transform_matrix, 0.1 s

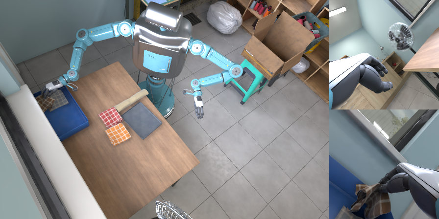R 595 -627 126, 53 -45 -72, 55 -47 69, 0, tips 16 41 126, 23 53 126, 3 49 126. L 426 379 114, 59 26 -77, -70 -31 -64, 28, tips 15 -25 125, 21 -68 125, 4 -68 125. Base. Camera 1244 135 1505, -50 0 -87, -23 97 13
right matrix: 0.645 0.550 0.531 0.595 0.764 -0.466 -0.446 -0.627 0.002 0.693 -0.721 0.126; gripper: 0.000; thumb: 0.016 0.041 0.126; index: 0.023 0.053 0.126; middle: 0.003 0.049 0.126
left matrix: 0.404 -0.702 0.587 0.426 -0.915 -0.311 0.258 0.379 0.001 -0.641 -0.768 0.114; gripper: 0.028; thumb: 0.015 -0.025 0.125; index: 0.021 -0.068 0.125; middle: 0.004 -0.068 0.125
base: 0.000 0.000 0.000

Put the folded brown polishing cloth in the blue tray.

right matrix: 0.645 0.583 0.495 0.577 0.764 -0.494 -0.415 -0.620 0.002 0.645 -0.764 0.122; thumb: 0.017 0.069 0.115; index: 0.019 0.034 0.118; middle: 0.005 0.040 0.121
base: 0.000 0.000 0.001
